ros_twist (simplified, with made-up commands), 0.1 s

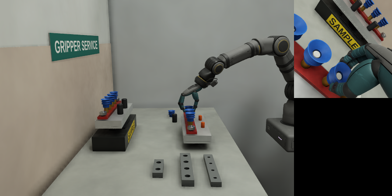R 591 176 117, 1 0 -100, 100 0 1, 27, tips 12 19 104, 20 59 105, 5 59 105. Base. Camera 657 1385 413, 9 -98 -20, -100 -9 -3

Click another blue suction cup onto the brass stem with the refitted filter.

twist: {linear: {x: 0.003, y: 0.001, z: 0.032}, angular: {x: 0.00, y: 0.00, z: 0.00}}
gripper: {position: 0.013}
thumb: {thumb_x: 0.000, thumb_y: 0.000, thumb_z: 0.000}
index: {index_x: 0.000, index_y: 0.000, index_z: 0.000}
middle: {middle_x: 0.000, middle_y: 0.000, middle_z: 0.000}
cmd_vel: {linear: {x: 0.000, y: 0.000}, angular: {z: 0.00}}
